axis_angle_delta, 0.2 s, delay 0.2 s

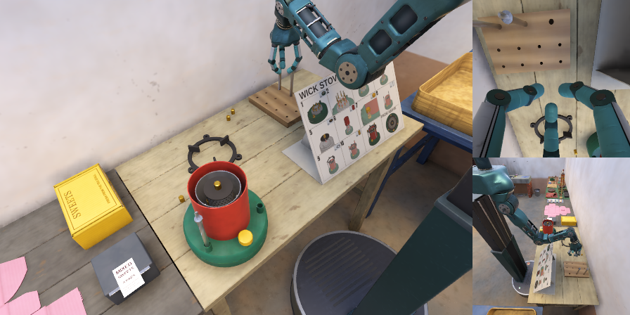R 549 11 219, -1 0 -100, -89 46 1, 24, tips 0 -20 153, 18 10 153, -17 10 152. Base. Camera -160 551 707, 63 -28 -72, -49 -87 -9

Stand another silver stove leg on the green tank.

position: 6.3 -8.3 -1.3; rotation: -0.02 -0.10 -0.99 5.6; gripper: 2.4; thumb: 0.0 0.0 -0.1; index: 0.0 0.1 -0.1; middle: 0.0 0.0 0.0
base: 0.0 0.0 0.0
